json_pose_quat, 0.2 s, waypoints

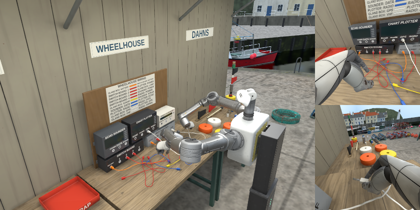R 723 -288 97, 59 -27 -76, -42 -91 0, 2, tips 16 37 134, 17 62 135, 7 49 68, -11 47 60. L 489 357 252, 18 -38 -91, -90 -43 1, 16, tips 15 -28 134, 16 -74 136, 6 -47 80, -11 -43 71. Base. Camera -369 1377 1168, 61 -69 -38, -75 -66 -3
{"right": {"position": [0.723, -0.288, 0.097], "rotation": [0.075, 0.917, -0.200, 0.337], "gripper": 0.002, "thumb": [0.016, 0.037, 0.134], "index": [0.017, 0.062, 0.135], "middle": [0.007, 0.049, 0.068], "ring": [-0.011, 0.047, 0.060]}, "left": {"position": [0.489, 0.357, 0.252], "rotation": [0.118, 0.826, -0.520, 0.182], "gripper": 0.016, "thumb": [0.015, -0.028, 0.134], "index": [0.016, -0.074, 0.136], "middle": [0.006, -0.047, 0.080], "ring": [-0.011, -0.043, 0.071]}, "base": [0.000, 0.000, 0.000]}

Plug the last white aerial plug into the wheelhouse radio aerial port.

{"right": {"position": [0.712, -0.268, 0.147], "rotation": [0.053, 0.929, -0.144, 0.337], "gripper": 0.000, "thumb": [0.020, 0.068, 0.120], "index": [0.023, 0.032, 0.119]}, "left": {"rotation": [0.117, 0.826, -0.520, 0.182], "index": [0.016, -0.074, 0.135]}}
